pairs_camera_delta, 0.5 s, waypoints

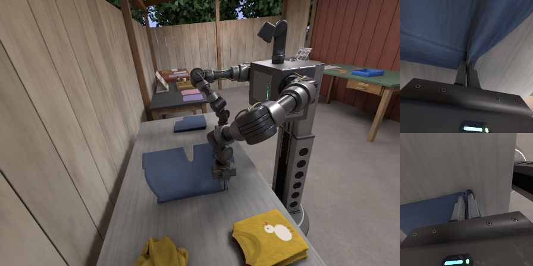R 170 56 1333, 9 89 45, 98 -15 9, 9. L 120 264 928, 9 89 45, 99 -14 9, 5. Base. Camera 680, -9 -89 -45

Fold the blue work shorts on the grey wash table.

R: position x=-22 y=-35 z=-20 rotation rx=+0.1 ry=+0.0 rz=+0.0 grip=-4 | L: position x=-7 y=-13 z=-9 rotation rx=-0.2 ry=+0.0 rz=+0.0 grip=-5 | base forward=+0 left=+0 turn_left=+0.0
